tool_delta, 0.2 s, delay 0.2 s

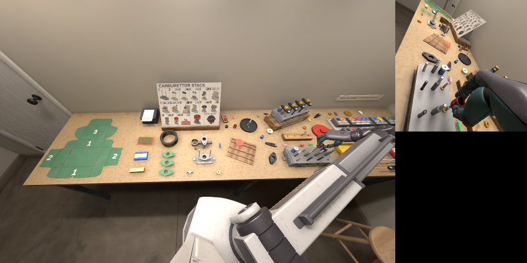R 750 697 394, -2 100 1, -78 -2 62, 16, tips 15 30 121, 23 60 122, 7 62 122, -8 28 65, -17 31 56. Base. Camera 1678, 0 82 58, 100 0 0

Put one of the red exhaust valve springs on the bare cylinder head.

R502498536500500500485t502517494i499493498m499491496r500500499l500500501 B500500500
